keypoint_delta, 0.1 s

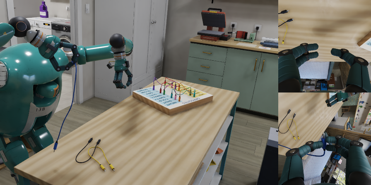R -235 295 1068, 73 60 34, 50 -80 34, 5, tips 0 -12 128, 12 9 130, -12 9 130. L -41 480 1333, 22 97 -12, 50 -1 86, 29, tips 0 24 130, 12 -23 131, -12 -22 131. Base. Camera 705, 2 35 94, 100 -6 0

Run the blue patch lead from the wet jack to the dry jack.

R496484498513484504504490504t500514491i500489494m500489494 L500500500502500504498500496t500500500i500500500m500500500
